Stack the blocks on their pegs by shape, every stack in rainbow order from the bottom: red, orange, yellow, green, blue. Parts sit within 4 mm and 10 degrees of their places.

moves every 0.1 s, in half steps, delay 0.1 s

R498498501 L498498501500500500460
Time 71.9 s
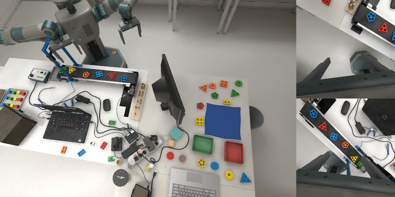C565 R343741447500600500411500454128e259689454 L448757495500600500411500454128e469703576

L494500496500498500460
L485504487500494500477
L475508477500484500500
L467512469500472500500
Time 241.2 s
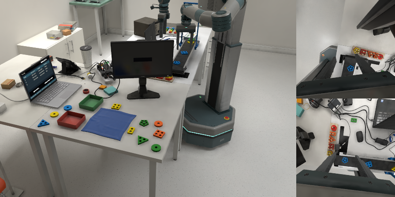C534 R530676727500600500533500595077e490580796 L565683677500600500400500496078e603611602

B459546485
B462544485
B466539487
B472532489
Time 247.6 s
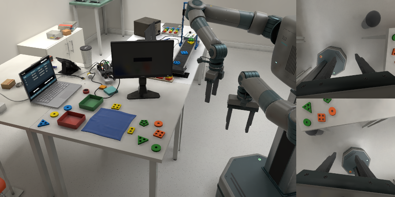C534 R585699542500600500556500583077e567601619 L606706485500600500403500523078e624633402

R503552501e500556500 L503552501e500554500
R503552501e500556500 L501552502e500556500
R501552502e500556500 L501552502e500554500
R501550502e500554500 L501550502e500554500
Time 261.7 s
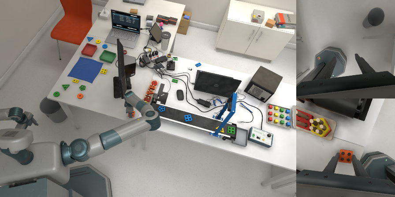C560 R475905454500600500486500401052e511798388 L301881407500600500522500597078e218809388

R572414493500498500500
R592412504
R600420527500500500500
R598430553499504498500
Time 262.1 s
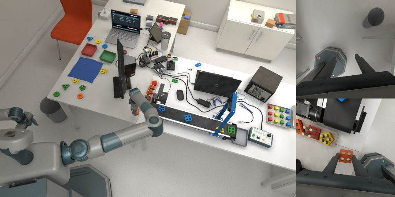C560 R486891454500600500487500401052e516797378 L301881406500600500522500597078e218809388

R586442582499510498500
R572450601501514497500
R554458618501516497500
R539466623501518497500e436474620
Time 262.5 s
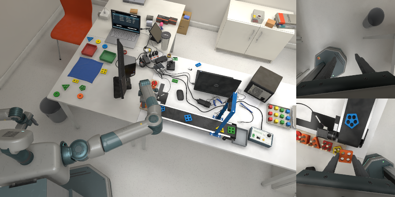C560 R502881466499600499483499402052e513795384 L301881406500600500522500598078e218809388

R518476620501518497500
R503488609502518496500
R496516577502514496500
R497544545502512496500
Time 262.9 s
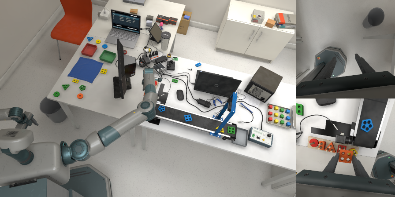C560 R507876487499600499472498404052e502792404 L301881407500600500522500597078e218809388

R502560511
R505560489502506499500
R503548483
R501534487
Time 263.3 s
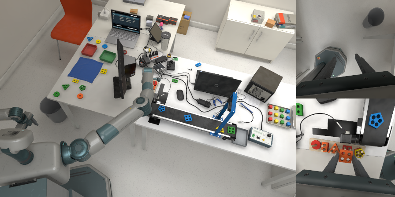C560 R507885492500600499467499406052e497795410 L301881407500600500522500597078e218809388

R498518494
hold
hold
hold
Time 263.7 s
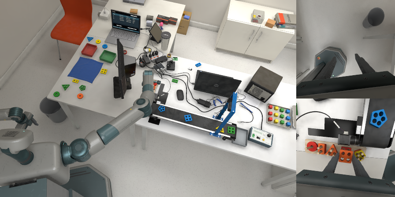C560 R508890491500600500466500406052e498797410 L301881406500600500522500597078e218809388

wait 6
R498496494503498501500
R500500493
R500504493
R499508496
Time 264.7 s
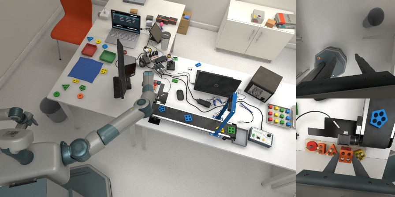C560 R508890490500600501467501406052e499797409 L301881406500600500522500597078e218809388

R499510498
R499510498
R499510498
R498510497
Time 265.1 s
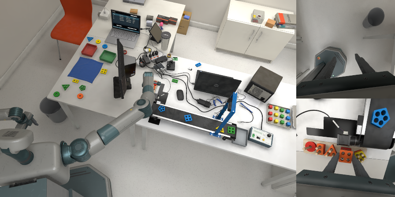C560 R508893490500600501467500406052e498798409 L301881407500600500522500597078e218809388

R498510497
R498512497
R499512498
R499512498
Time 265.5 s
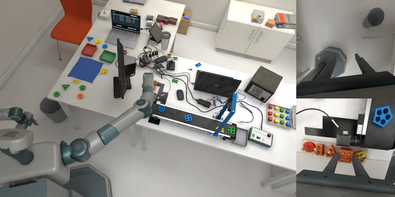C560 R508895490500600501467501406052e498799410 L301881406500600500522500597078e218809388

R499510498
R498510497
R498510497
R498510497
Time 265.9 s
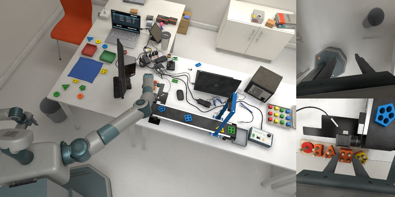C560 R508898490500600501467501406052e497800410 L301881406500600500522500597078e218809388

R499510498
R499510498
R499510498
R499510498500500500510
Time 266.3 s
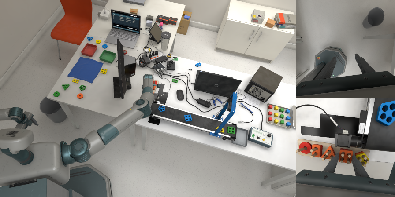C560 R508900490500600501467500406052e497802411 L301881406500600500522500597078e218809388

R499508498500500500505
hold
R499496498
hold
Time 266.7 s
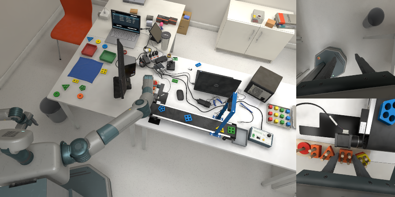C560 R508902490500600500467500406057e496803411 L301881406500600500522500597078e218809388

hold
hold
hold
hold
R498480497
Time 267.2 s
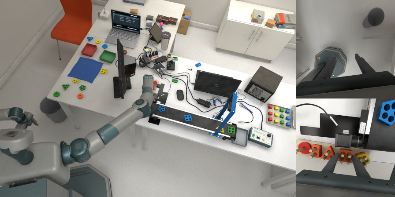C560 R508901491500600501467500406057e496802411 L301881406500600500522500597078e218809388

R498456497
R497422499
R497396502
R493378504500494500500
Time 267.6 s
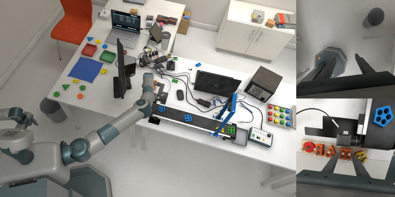C560 R508893491500600501467501406057e498800410 L301881406500600500522500597078e218809388

R493368504500490500520
R488364503500486500500
R485364503500486500500
R481364501499486498500e493450504
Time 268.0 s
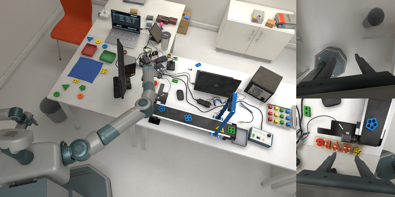C560 R506870492500600501473501404077e500792407 L301881406500600500522500598078e218809388

R477366501499484498500e488446508
R470366498497484499500
R463368496498484501500
R456370491500484500500
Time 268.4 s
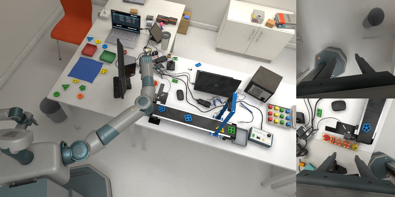C560 R502847492500600501482501402077e500783406 L301881406500600500522500597078e218809388

R448374487500482500500
R440378485500482500500
R431382486497482499500
R423388489497482499500
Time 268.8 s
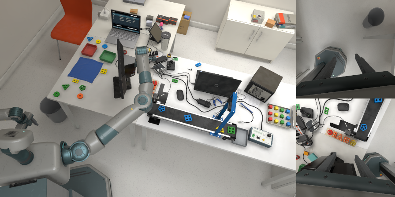C560 R493826490500600501492501400077e499776406 L301881406500600500522500597078e218809388

R413394493500480500500e466446525
R406402496500480500500
R401408499500482500500
R391420503498482501500
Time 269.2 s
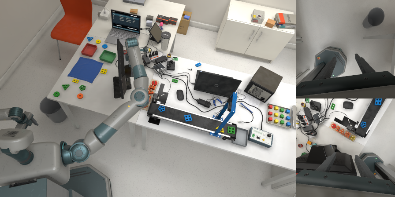C560 R479808490500600501504501400077e494767408 L301881406500600500522500598078e218809388

R383434508498480501500e440448540
R376460513500480500500e441450537
R372484513500480500500e442462536
R372512513500482500500
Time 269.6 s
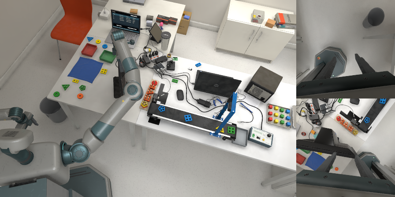C560 R458798492500600501516501401077e485758414 L301881407500600500522500597078e218809388

R373532515500482500500
R377550517500482500500
R382560518501480502500
R386568516499480503500
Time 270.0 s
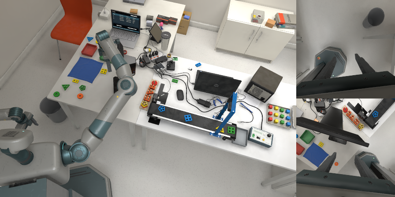C560 R436804494501600500527500404077e476757421 L301881406500600500522500597078e218809388

R390574516499482503500e448518544
R395578515501482502500e446522546
R397582516501482502500e445524544
R401588513500482500500e442534546
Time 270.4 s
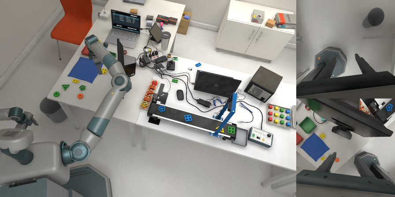C560 R417817498500600500538500407077e468760428 L301881406500600500522500597078e218809388

R404592511500484500500e443548548
R406594507501484502500
R411598507501484502500
R415600502501484502500
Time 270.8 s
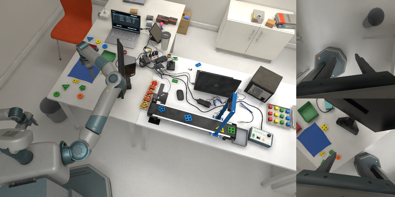C560 R400834500500600500547500412077e458767436 L301881407500600500522500597078e218809388

R419604501500486500500
R421606497501486502500
R426608497501488502500
R431612493
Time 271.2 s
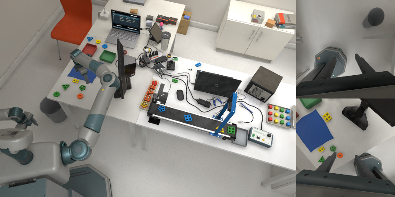C560 R386852500500600500555500416077e449776442 L301881406500600500522500597078e218809388

R434614491e443560526
R437616489e441556523
R439614488e443560519
R445610486
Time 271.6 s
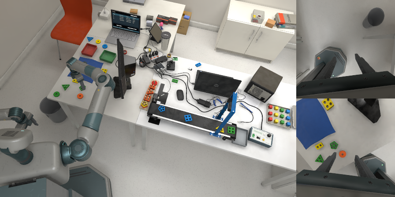C560 R374873499500600499556500417077e440785446 L301881406500600500522500597078e218809388

R452604486
R463588488
R471570488
R480550492
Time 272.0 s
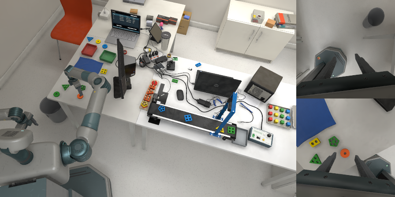C560 R366891497500600500556500417077e432796448 L301881406500600500522500597078e218809388

R488534493
hold
hold
hold
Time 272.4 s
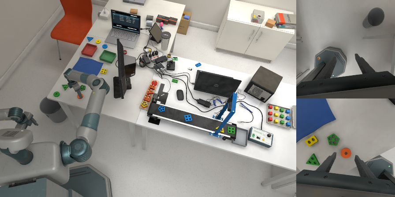C560 R364897496500600500556500417077e429801448 L301881406500600500522500597078e218809388

hold
hold
R502498499
R503500498
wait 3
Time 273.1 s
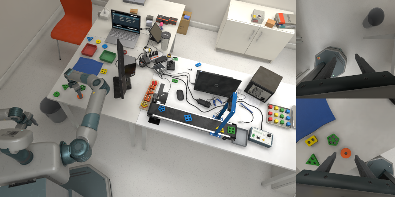C560 R364897496500600500556500417077e429801448 L301881406500600500522500598078e218809388

R503512498
R506528498
R506544498
R504548499
R502540499502500499500
